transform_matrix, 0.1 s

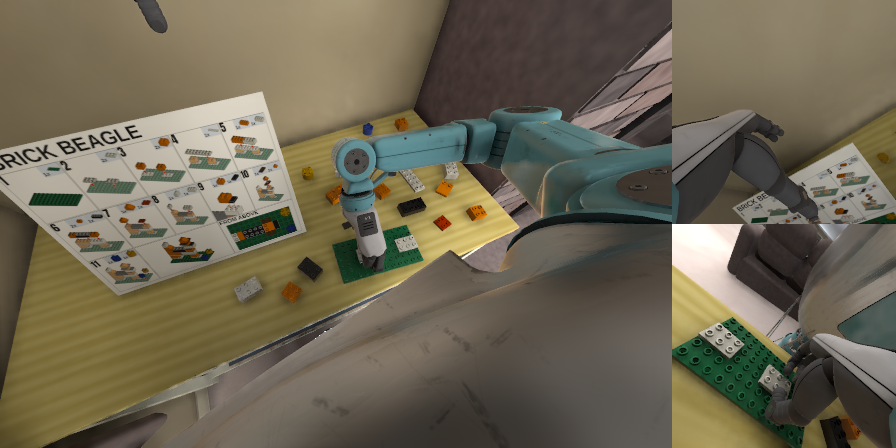R 292 -186 739, 0 0 -100, -96 28 0, 13, tips 17 27 107, 18 66 108, 6 43 74. L 542 -31 1128, 0 0 -100, -100 0 0, 96, tips 15 12 123, 21 -106 124, 4 -106 125. Base. Camera 177 -34 1218, 40 -25 -88, -53 -85 0
right matrix: -0.284 -0.959 0.000 0.292 -0.959 0.284 0.002 -0.186 -0.002 0.001 -1.000 0.739; gripper: 0.013; thumb: 0.017 0.027 0.107; index: 0.018 0.066 0.108; middle: 0.006 0.043 0.074
left matrix: 0.000 -1.000 0.000 0.542 -1.000 0.000 -0.001 -0.031 0.001 0.000 -1.000 1.128; gripper: 0.096; thumb: 0.015 0.012 0.123; index: 0.021 -0.106 0.124; middle: 0.004 -0.106 0.125
base: 0.000 0.000 0.000

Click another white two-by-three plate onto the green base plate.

right matrix: -0.284 -0.959 -0.001 0.292 -0.959 0.284 0.002 -0.186 -0.002 0.001 -1.000 0.738; gripper: 0.010; thumb: 0.017 0.028 0.107; index: 0.018 0.061 0.108
